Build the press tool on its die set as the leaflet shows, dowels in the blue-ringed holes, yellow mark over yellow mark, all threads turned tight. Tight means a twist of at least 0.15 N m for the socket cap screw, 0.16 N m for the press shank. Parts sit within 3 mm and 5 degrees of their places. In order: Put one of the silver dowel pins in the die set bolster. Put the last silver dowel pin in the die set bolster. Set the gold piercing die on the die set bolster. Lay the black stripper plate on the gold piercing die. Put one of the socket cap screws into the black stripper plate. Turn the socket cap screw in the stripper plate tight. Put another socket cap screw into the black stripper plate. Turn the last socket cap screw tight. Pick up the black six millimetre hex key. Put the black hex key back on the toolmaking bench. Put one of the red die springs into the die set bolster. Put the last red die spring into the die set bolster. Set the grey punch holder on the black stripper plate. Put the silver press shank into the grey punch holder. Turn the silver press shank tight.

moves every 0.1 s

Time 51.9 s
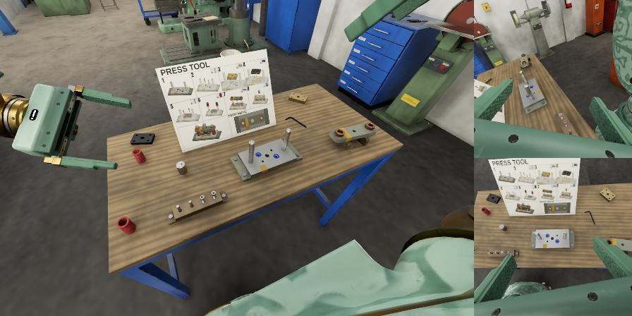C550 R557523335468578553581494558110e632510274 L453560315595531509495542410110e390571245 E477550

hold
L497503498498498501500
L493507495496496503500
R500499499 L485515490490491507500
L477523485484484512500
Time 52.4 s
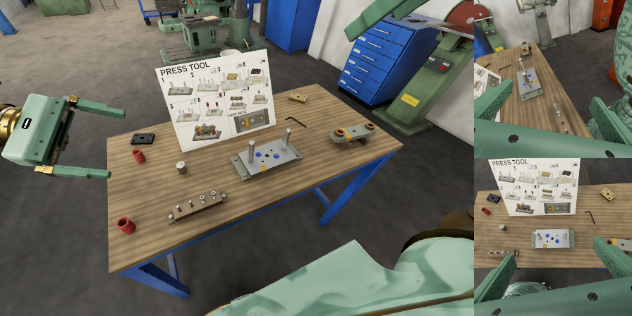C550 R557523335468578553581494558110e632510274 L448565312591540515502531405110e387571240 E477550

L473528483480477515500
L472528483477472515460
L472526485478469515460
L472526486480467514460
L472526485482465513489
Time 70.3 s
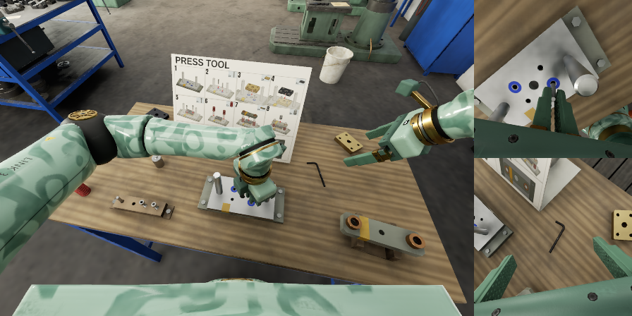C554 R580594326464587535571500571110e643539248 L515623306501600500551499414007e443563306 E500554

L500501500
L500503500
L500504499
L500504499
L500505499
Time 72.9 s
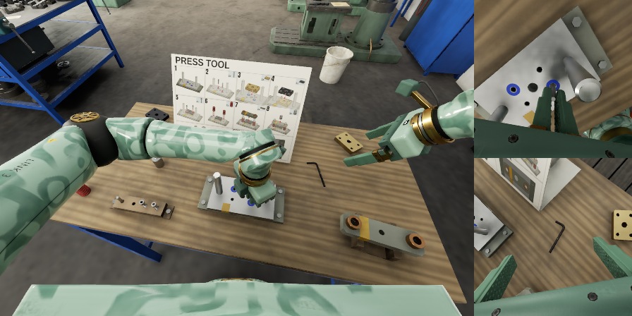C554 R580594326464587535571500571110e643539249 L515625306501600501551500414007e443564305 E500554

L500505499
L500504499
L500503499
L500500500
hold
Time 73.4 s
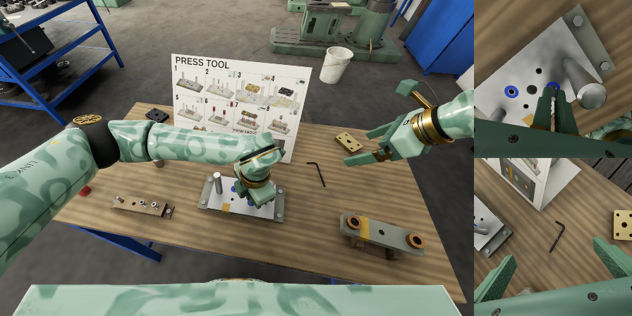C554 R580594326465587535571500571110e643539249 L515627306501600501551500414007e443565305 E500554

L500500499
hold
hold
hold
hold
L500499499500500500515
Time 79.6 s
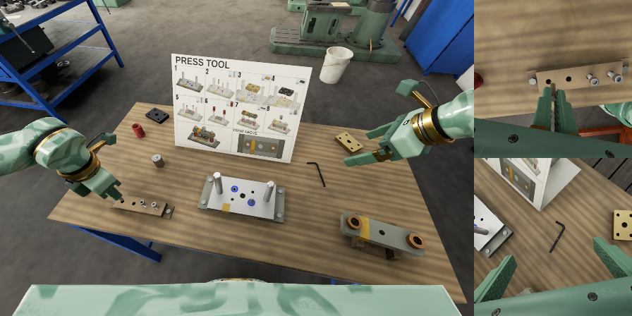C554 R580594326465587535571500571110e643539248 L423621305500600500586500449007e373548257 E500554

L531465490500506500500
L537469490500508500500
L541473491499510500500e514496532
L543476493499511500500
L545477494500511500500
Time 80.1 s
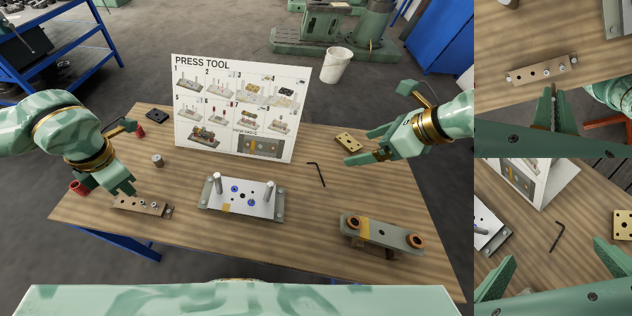C554 R580594326465587535571500571110e643539249 L442604301500600500578500437007e379546271 E500554

L547479496500512500500
L548482499500513500500
L548485502500513500500
L549487505500513499500
L549491509500513499500
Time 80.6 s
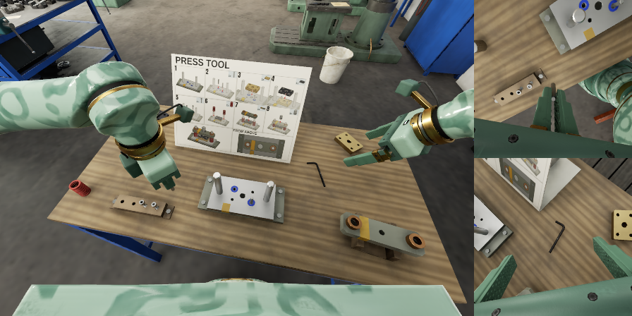C554 R580594326465587535571500571110e643539249 L468594300499600500561501420007e400543295 E500554

L547496512500512499500
L545503515500512499500
L543510518500512499500
L538519521501511499500
L531528521501510499500
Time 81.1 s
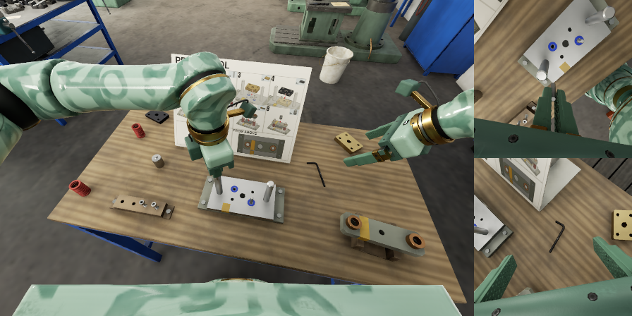C554 R580594326465587535571500571110e643539249 L495596310499600499539500408007e423543307 E500554

L522537518501508499500
L515543514501507499500
L508542509501505499500
L503537504501504500500
L500527502
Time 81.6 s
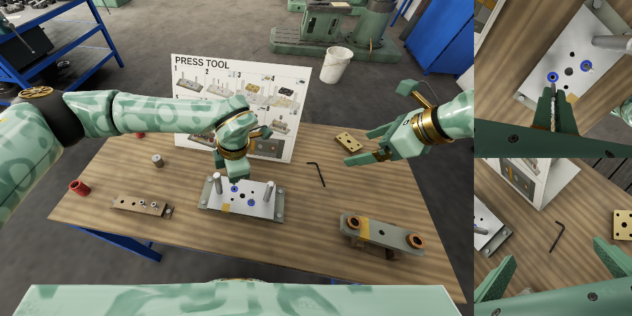C554 R580594326465587535571500571110e643539248 L503617316499600500527500404007e433554307 E500554

L499516500
L499507500
hold
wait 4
L499500499
hold
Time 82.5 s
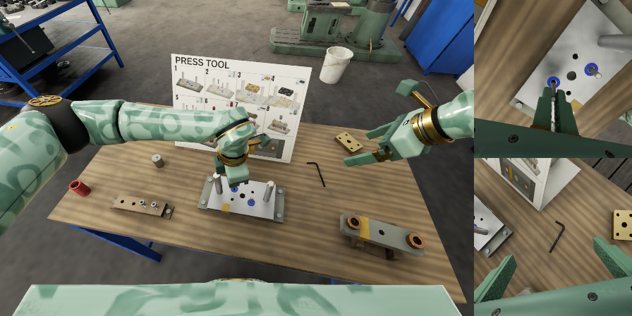C554 R580594326464587535571500571110e643539248 L503622316499600500527501404007e433556307 E500554

hold
hold
L500500500500500499500
L500501500
L500503500499500499500
L500504500
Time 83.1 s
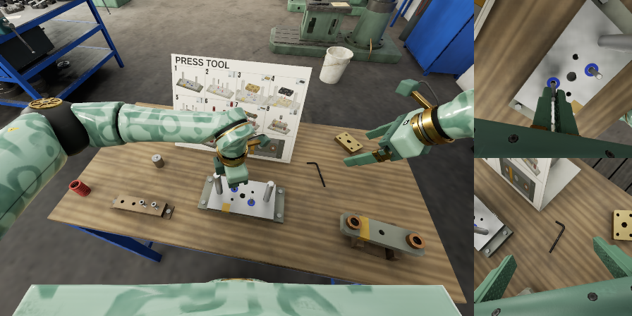C554 R580594326465587535571500571110e643539249 L503623317500600499527499404007e432557306 E500554

L500504500
L500505499
L500505499
L500499500
L500497500
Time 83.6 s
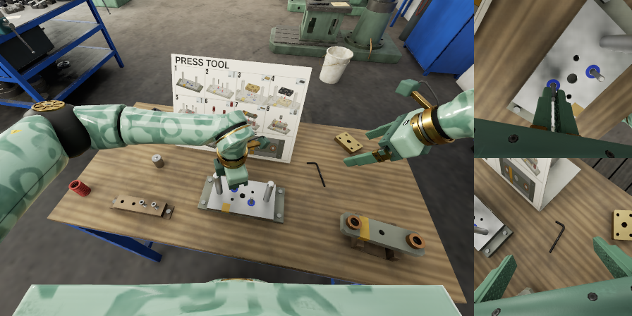C554 R580594326464587535571500571110e643539248 L503624317501600499527499404007e432558306 E500554

hold
hold
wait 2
L500498499
L500497499
L500497500
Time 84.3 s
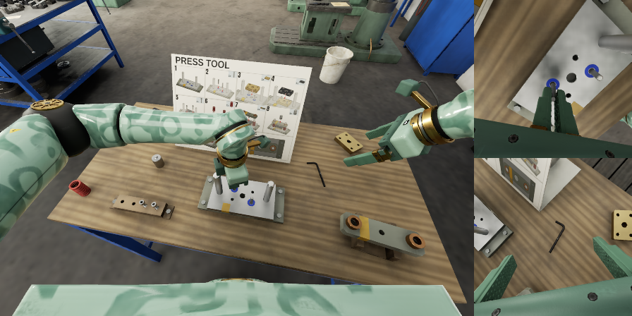C554 R580594326464587535571500571110e643539249 L503624316501600500527499404007e432558306 E500554

L499497500
hold
hold
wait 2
L501499499501500500500
L501500499
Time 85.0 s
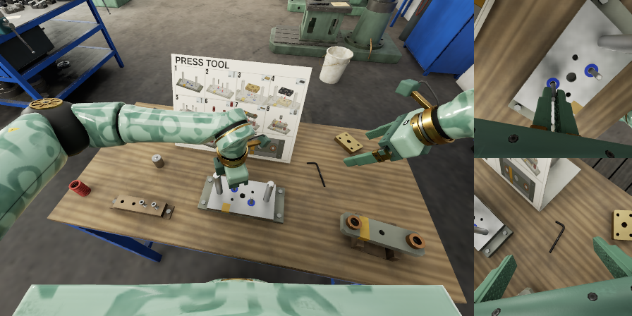C554 R580594326465587535571500571110e643539248 L503623316501600500527500404007e432557306 E500554

L500502499
L500504500
L500505500
L500505499
L500499500
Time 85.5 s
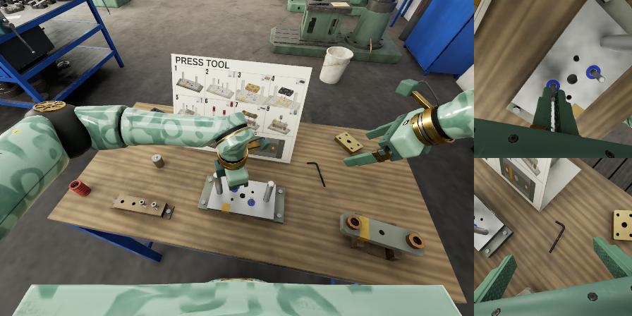C554 R580594326465587535571500571110e643539249 L503625316500600500527500404007e432559306 E500554

hold
hold
hold
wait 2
L500498499
L500497499
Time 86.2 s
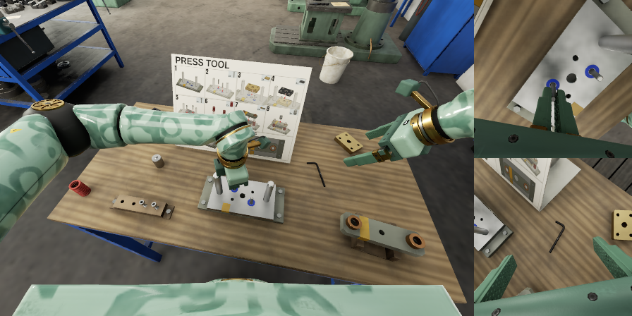C554 R580594326464587535571500571110e643539248 L503624316501600500527500404007e432558306 E500554

L499497500
L499497500
hold
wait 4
L500500499
L500502499500500501500
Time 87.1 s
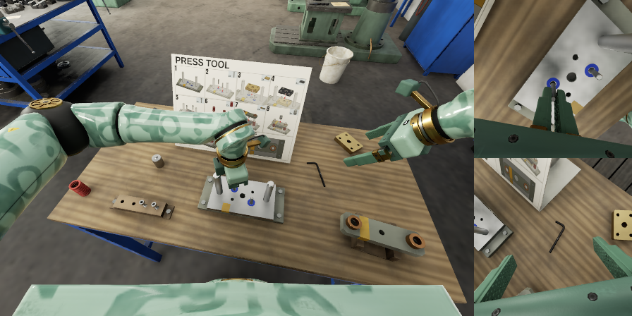C554 R580594326465587535571500571110e643539249 L503623316501600500527500404007e432557306 E500554

L500504500
L500505500
L500505499
L500505499
L500505499
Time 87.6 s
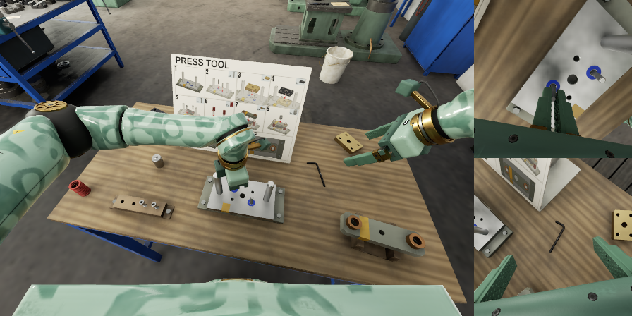C554 R580594326465587535571500571110e643539248 L503626316500600501527501404007e433559306 E500554

L500505499
L500504499
L500500500500500500500
hold
hold
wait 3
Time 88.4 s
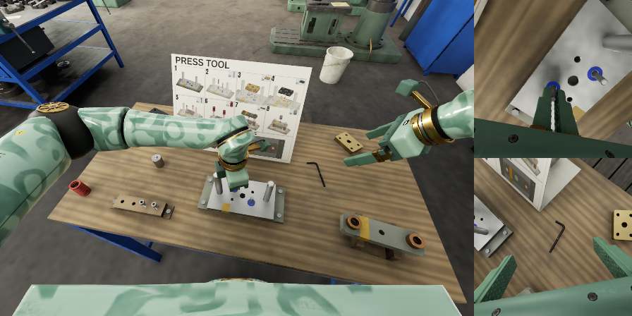C554 R580594326465587535571500571110e643539249 L503627317499600501527501404007e433559306 E500554

R501502504 L500500499
R503505509498501499500 L500499499500500499516
R508510517496502497500
R513515524494504496500 L499496500
R517518529492505495500 L499488500
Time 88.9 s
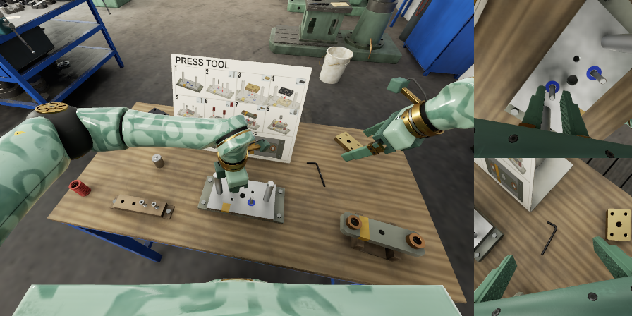C554 R583597332468589532572501569110e641540256 L503627316500600501527500404023e432559306 E500554

R520519532490506493470 L499478500501499500500
R522519532489507492500 L496466501502497498500
R522518531489508491500 L492458502503495496500
R522517530489508491500 L486457502504493495500
R523518530490508491500 L479460503505491493500
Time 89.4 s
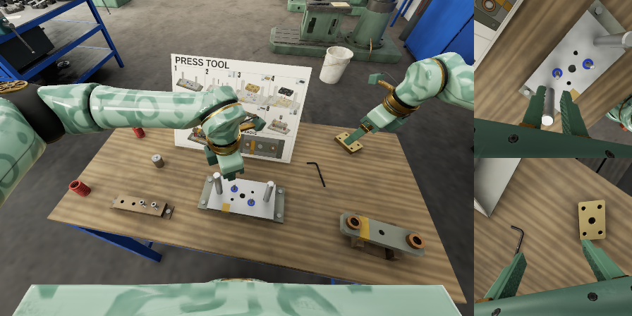C554 R595609351484598514581505558080e631542277 L499608317505600506534504406023e425549306 E500554

R523520530491508491500 L471466504506490492500
R522522528492507491500 L465474505506489491500
R518523523494505492500 L461482506506489490500
R513524517496503494500 L458489506505489490500
R508519509498502496500 L457496506505489490500
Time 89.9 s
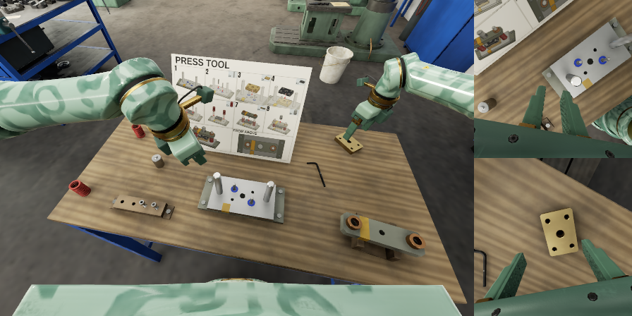C554 R605620364498600501587502549080e613548294 L483595320519596519551507414023e399547293 E500554

R504513503 L456501506505489489500
R502506501 L456506505505490490500
L457510505504491491500
R500500500 L460513505503493491500
R500500500500500500500 L463515505502494493500
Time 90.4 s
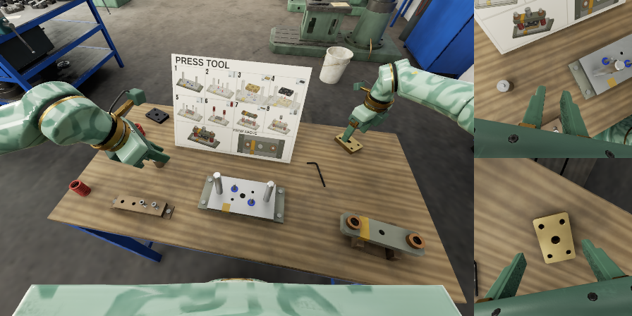C554 R607625366500600500588500547080e611550296 L456599323533589533568502427023e377550267 E500554

L473513503502496496500
L483509502501498498500
L492504501500499499500
hold
hold
hold
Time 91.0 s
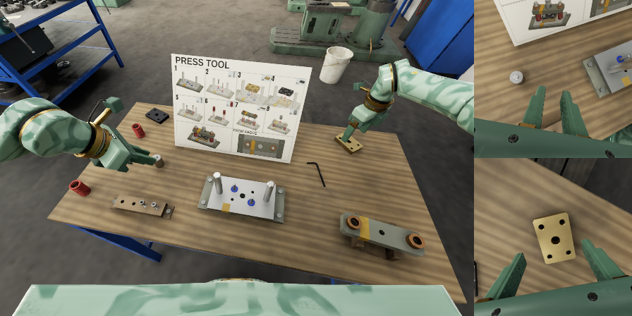C554 R607625366500600500588500547080e610550296 L448603324535586535571500430023e373549258 E500554

hold
hold
L501500499
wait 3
R501504500
R502510502
